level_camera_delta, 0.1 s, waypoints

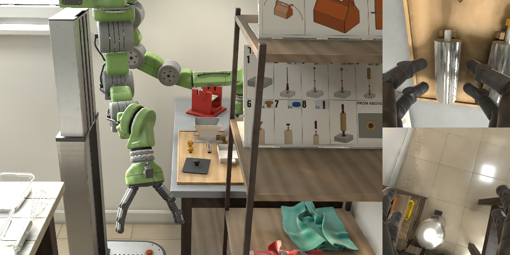R -92 655 918, 13 87 -48, -96 -1 -29, 126, tips 18 -74 147, 18 74 147, -18 74 147, -18 -74 147. L 256 820 1861, 14 99 0, -99 14 -1, 50, tips 18 33 147, 18 -33 147, -18 -32 147, -18 33 147. Base. Camera 869, 1 40 92, 100 -2 0

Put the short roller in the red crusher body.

R499500500i500500500m500500500r500500500 L502516500500500499500t500500500i500500500m500500500r500500500 B500500500
